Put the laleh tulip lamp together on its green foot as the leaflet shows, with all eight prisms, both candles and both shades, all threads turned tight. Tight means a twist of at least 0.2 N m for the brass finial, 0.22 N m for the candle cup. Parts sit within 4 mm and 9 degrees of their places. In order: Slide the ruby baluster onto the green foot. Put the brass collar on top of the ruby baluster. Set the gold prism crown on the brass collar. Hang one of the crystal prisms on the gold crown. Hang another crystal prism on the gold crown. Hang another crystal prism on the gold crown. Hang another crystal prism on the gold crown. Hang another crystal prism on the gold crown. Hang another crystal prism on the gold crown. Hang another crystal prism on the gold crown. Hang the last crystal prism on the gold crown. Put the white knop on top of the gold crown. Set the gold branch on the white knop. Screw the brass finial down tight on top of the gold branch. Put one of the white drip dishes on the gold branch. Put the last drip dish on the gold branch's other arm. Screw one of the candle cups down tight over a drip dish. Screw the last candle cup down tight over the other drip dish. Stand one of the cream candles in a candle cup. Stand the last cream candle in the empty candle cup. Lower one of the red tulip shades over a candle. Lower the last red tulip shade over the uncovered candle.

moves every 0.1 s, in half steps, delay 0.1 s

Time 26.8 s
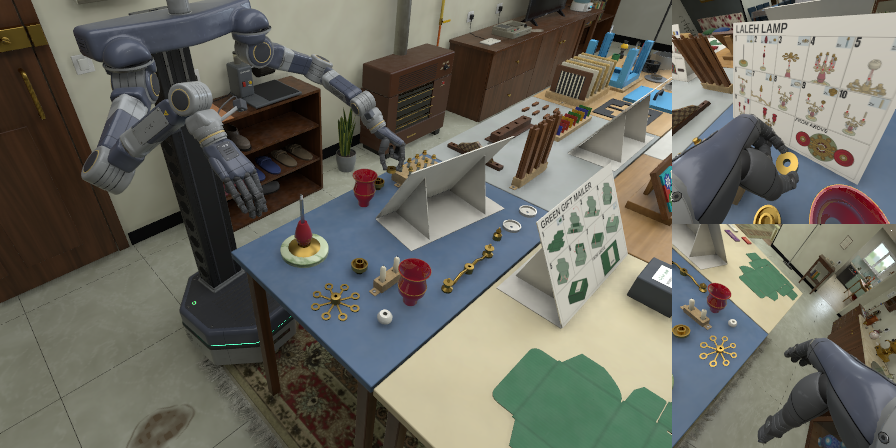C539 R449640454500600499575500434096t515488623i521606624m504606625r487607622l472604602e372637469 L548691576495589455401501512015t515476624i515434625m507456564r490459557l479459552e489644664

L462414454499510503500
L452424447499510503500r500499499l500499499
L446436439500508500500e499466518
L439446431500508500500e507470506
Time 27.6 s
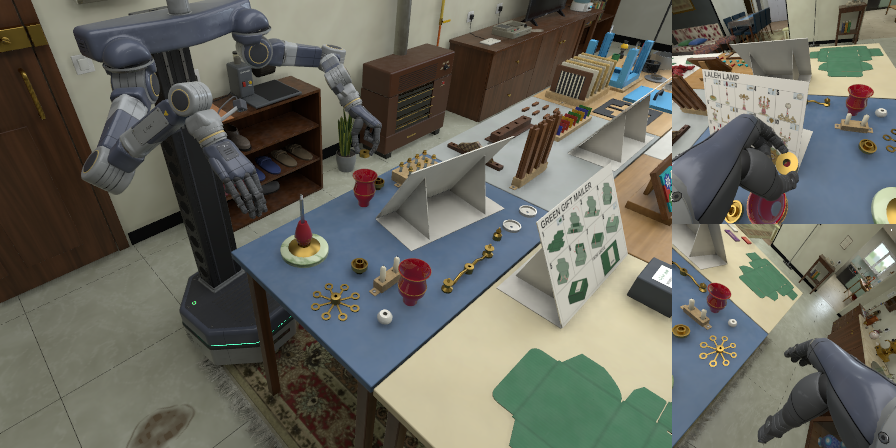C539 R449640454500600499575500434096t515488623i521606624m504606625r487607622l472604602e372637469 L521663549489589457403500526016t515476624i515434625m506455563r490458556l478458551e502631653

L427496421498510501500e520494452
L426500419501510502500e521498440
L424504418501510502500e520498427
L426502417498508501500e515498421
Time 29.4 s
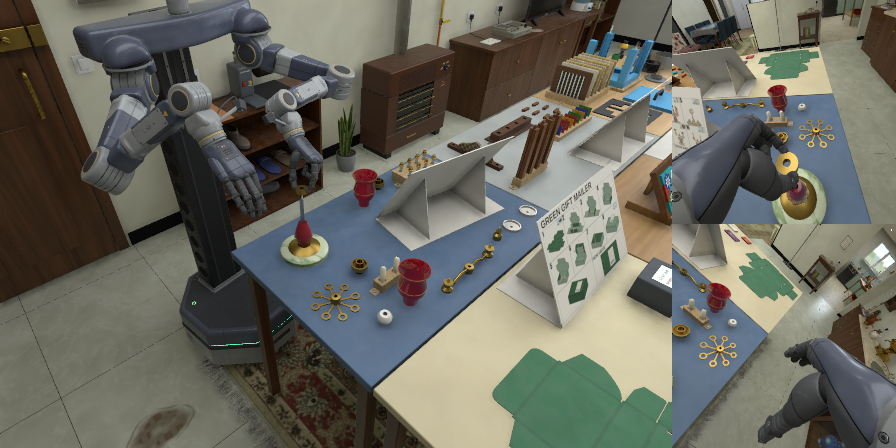C539 R449640453500600499575500434096t515488623i521606624m504606625r487607622l472604602e372637469 L477667506481589458409501542016t515476624i515434625m506455563r490458556l478458551e508634601

hold
hold
hold
L501506497501500502500
L500508496
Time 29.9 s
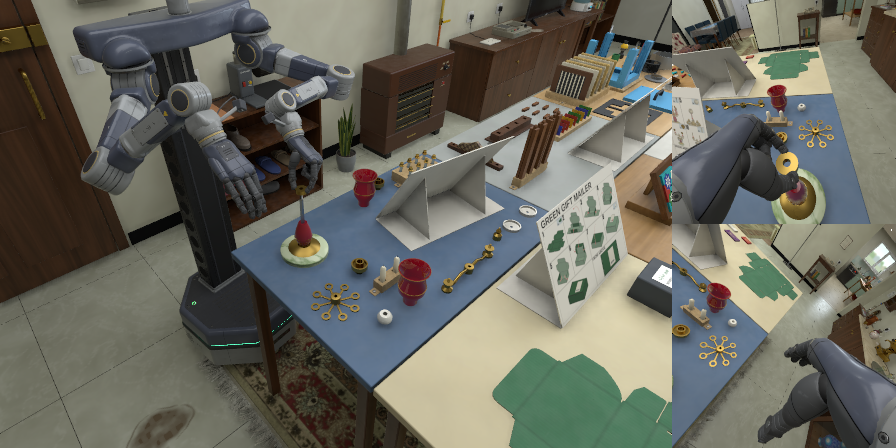C539 R449640453500600499575500434096t515488623i521606624m504606625r487607622l472604602e372637469 L477667506481589458409501542016t515476624i515434625m506455563r490458556l478458551e508634600

L500510496503500503500
L500512496
L500512496
L501514497
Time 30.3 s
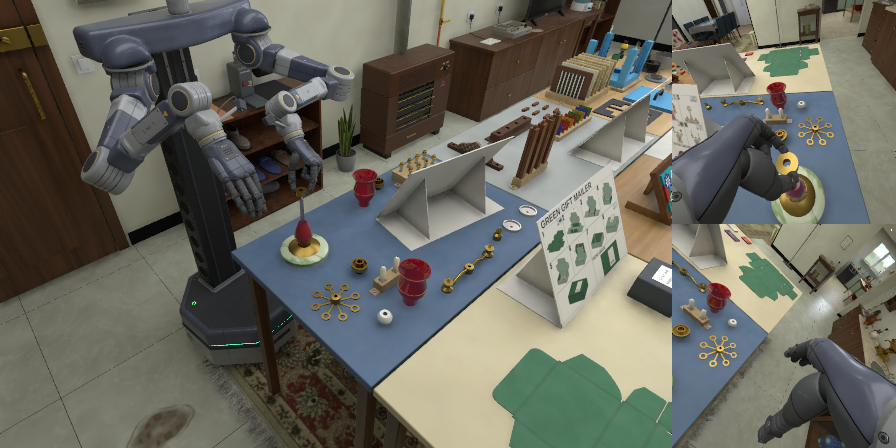C539 R449640453500600499575500434096t515488623i521606624m504606625r487607622l472604602e372637469 L476669506480589460409499542016t515476624i515434625m506455563r490458556l478458551e508634600

L503514497
L503514497
L503514497
L503514497
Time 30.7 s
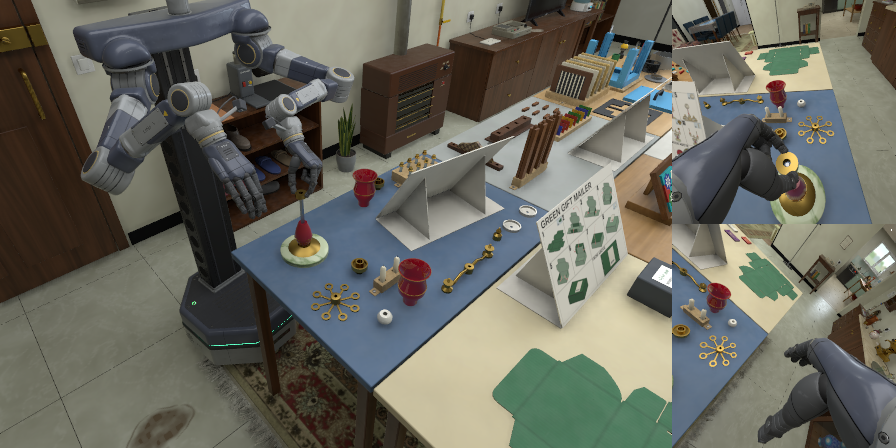C539 R449640453500600499575500434096t515488623i521606624m504606625r487607622l472604602e372637469 L476671506480589459409499542016t515476624i515434625m506455563r490458556l478458551e508636600

L500514496
L500516496
L501516497
L503514497e503494503
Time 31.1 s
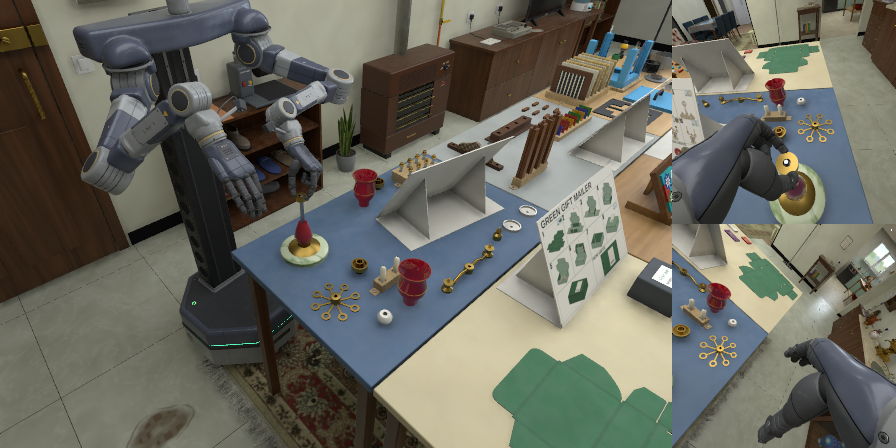C539 R449640453500600499575500434096t515488623i521606624m504606625r487607622l472604602e372637469 L476674506480589460409499542016t515476624i515434625m506455563r490458556l478458551e507637600

L503510497
hold
hold
L501528497
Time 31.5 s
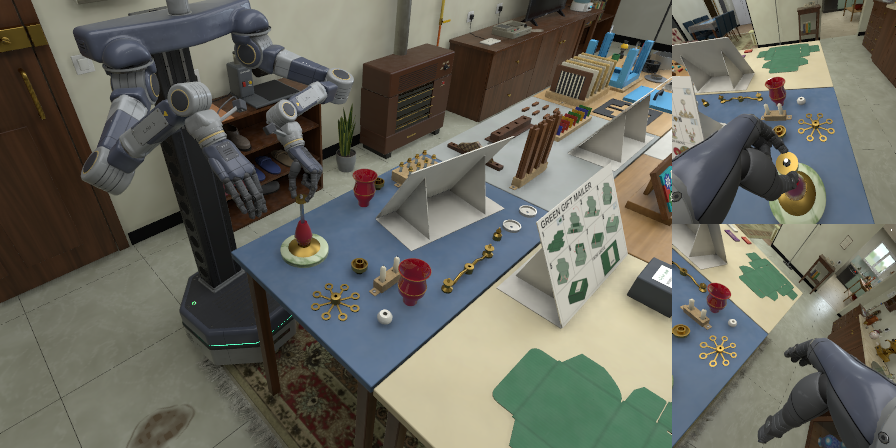C539 R449640453500600499575500434096t515488623i521606624m504606625r487607622l472604602e372637469 L476675506480589459409499542016t515476624i515434625m506455563r490458556l478458551e507637601

L501552497
L502568495e492524512
L503578497e490526513
L501570497e490526513
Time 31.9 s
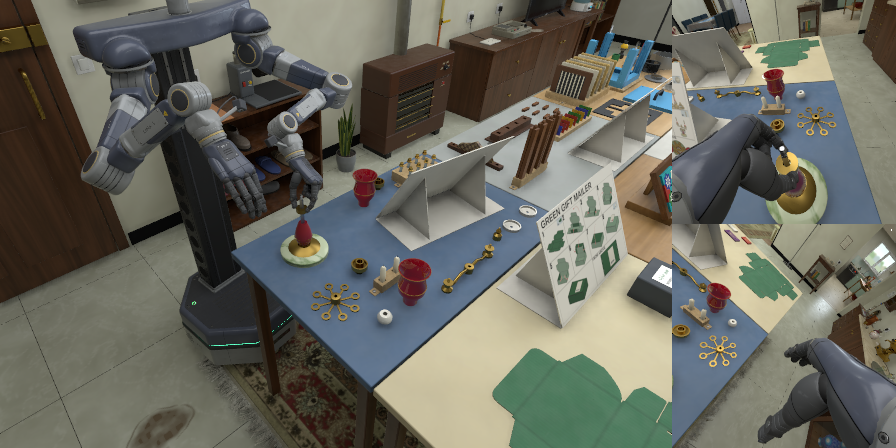C539 R449640453500600499575500434096t515488623i521606624m504606625r487607622l472604602e372637469 L476686506480589459409499542016t515476624i515434625m506455563r490458556l478458551e506641602

L501552497e492520512
L501530497
hold
hold
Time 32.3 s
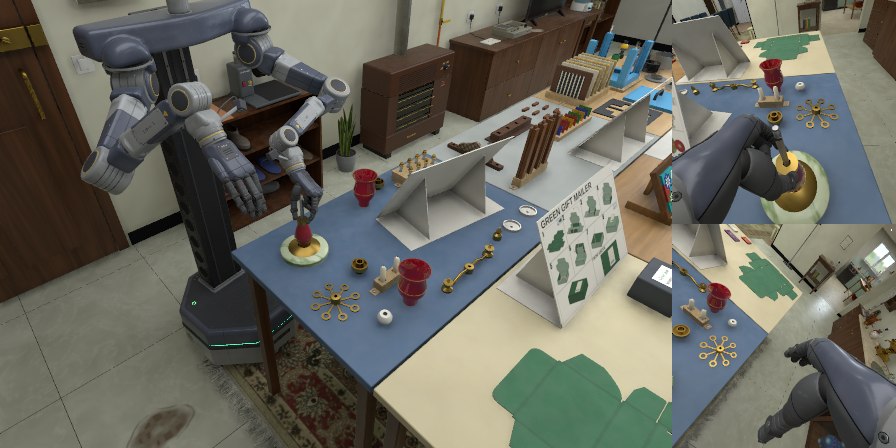C539 R449640453500600499575500434096t515488623i521606624m504606625r487607622l472604602e372637469 L476694506480589459409499542016t515476624i515434625m506455563r490458556l478458551e504645603

R520522495504504498500 Lt500489498i502509498r500499500
R537546494506510495500 Lt500496499i501503499r500499500
R552568494509514491500 Lt500501500i500499500r500501500
R563582494512516488500 L503504497t500502500i499498500r500501500
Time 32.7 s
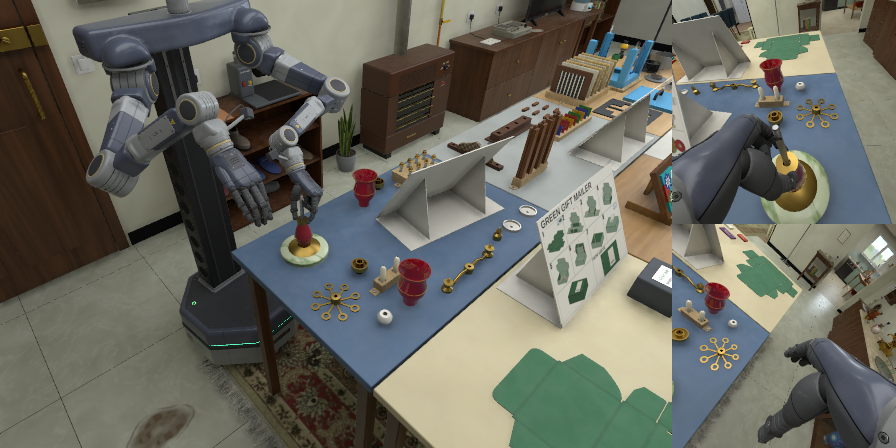C539 R454646453502600502572500430096t515488623i521606624m504606625r487607622l472604602e373639470 L476694506480589459409499542017t515476624i515433625m506455563r490457556l478458551e504645603

R567590494512518488500 L505494502t500504500i499497500
R567592494510520487500e494548527 L510482509t500504500i500496500
R567592494510520487500e494546527 L520466520t500506500i500492500m500501505r500500503l500502503
R568594496510518487500e498548529 L532456532m500502507r500501503l500501503
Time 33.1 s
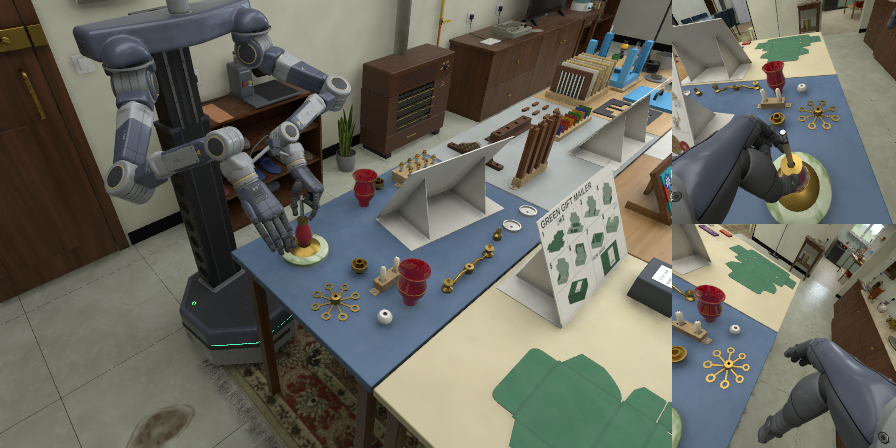C539 R467666453512599510561500421096t515488623i521606624m504606625r487607622l472604602e379649475 L477691508480589459409499542023t515480624i515429625m506455563r490458556l478458551e505644604

R570594495510518487500e499546531 L553462549m500501509r500501507l501502506e524468577
R569596493509518485500e499544533 L573474561l501501503e520464603
R568600491507520486500e500542535 L584484565m500499504l501502504e510464616
R565606488508520488500e502538534 L586492565r500500502e498466619
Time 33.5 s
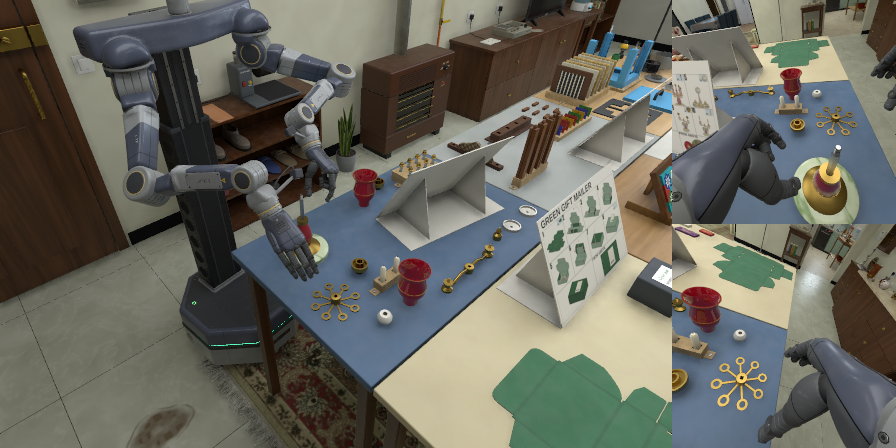C539 R481686453524596514550501413096t515488623i521606624m504606625r487607622l472604602e385656481 L490682520481589459409499542029t515483624i514423625m506457572r490459563l479460556e509638618

R557610485507520490500e502536534 L588496564r500500502l500501502e490464619
R548612481507522490500e501534532 L588498564m500500501r500500502l500500502e482460617
R534604478506520493500 L590498565e474458614
R518590477504516498500 L590498565e469452608
